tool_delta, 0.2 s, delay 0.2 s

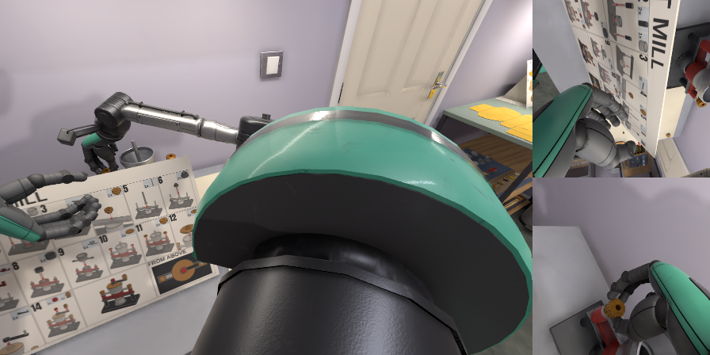R -421 411 527, -3 100 0, -89 -3 45, 18, tips 7 30 124, 31 60 125, 11 66 125, -10 42 62, -22 41 56. L -301 282 303, 53 17 83, 4 -98 18, 30, tips 15 -24 124, 21 -69 126, 4 -69 125, -12 -70 122, -28 -72 109. Base. Head -73 38. Camera 565, 3 62 78, 100 -4 0

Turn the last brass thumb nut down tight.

R500500500500500500485t510511498i494495499m497491498r500500500l500500500 L500500500500500500501t500500500i500501500m500500500l500500500 B500500500
